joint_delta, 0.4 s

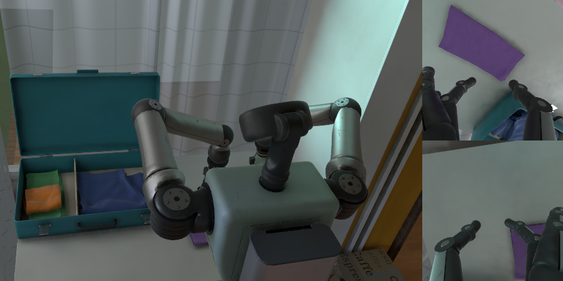R joints 105 31 -127 96 -67 1 -28, 564 -260 144, 8 -18 -98, -100 -1 -8, 43, tips 0 -31 145, 23 100 131, 0 30 147, -23 101 130. L joints 101 7 -114 102 -65 6 125, 456 -14 151, 0 -1 -100, -51 86 -1, 61, tips 0 40 147, 23 -99 132, 0 -39 148, -23 -99 132. Torso joints 785. Base. Camera -670 447 1320, 76 -28 -59, -26 -96 13

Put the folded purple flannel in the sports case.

R500500500500500500500501t500499500i500503498m500500500r500501499 L500500500500500500500566t500536498i500524515m500465498r500524514 B500500500
